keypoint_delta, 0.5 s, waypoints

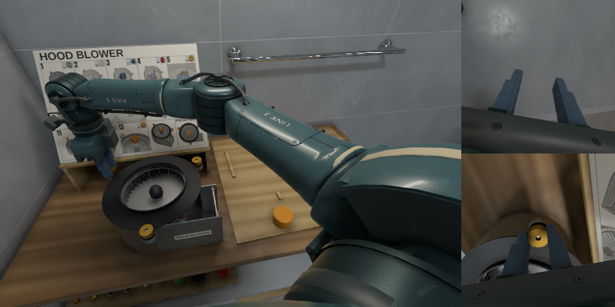R -315 377 389, -1 100 -1, -11 0 99, 23. L -179 919 -458, 34 90 -27, 2 -29 -96, 41. Base. Head -40 40. Camera 1315, 0 64 77, 100 0 0

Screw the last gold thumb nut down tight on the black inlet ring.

R500500500507500489493500511 B500500500
